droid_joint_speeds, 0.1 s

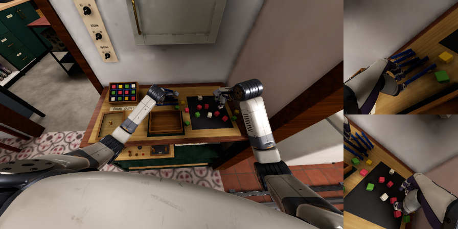R joints 32 19 -23 106 23 -90 15, 588 -155 154, 0 0 -100, 97 24 0, 21, tips 15 21 124, 16 72 125, 6 44 75, -10 40 66, -21 39 59. L joints 26 16 -27 93 -1 -78 41, 625 183 58, 7 1 -100, -97 -25 -7, 13, tips 15 -33 124, 24 -61 125, 6 -60 126, -10 -40 66, -22 -39 60. Torso joints 782. Base. Camera 121 14 643, 57 11 -81, 20 -98 0

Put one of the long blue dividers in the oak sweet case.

[0.00, 0.00, 0.00, 0.00, 0.00, 0.00, 0.00, 0.78, 0.000, 0.000, 0.000, 0.000, 0.000, 0.000, 0.000, 0.000, 0.000, 0.000, 0.000, 0.000, 0.000, 0.000, 0.000, -0.06, -0.01, -0.02, -0.12, -0.05, 0.16, 0.03, 0.87, 0.000, 0.000, 0.000, 0.000, 0.000, 0.000, 0.000, 0.000, 0.000, 0.000, 0.000, 0.000, 0.000, 0.000, 0.000, 0.000, 0.000, 0.000, 0.00]
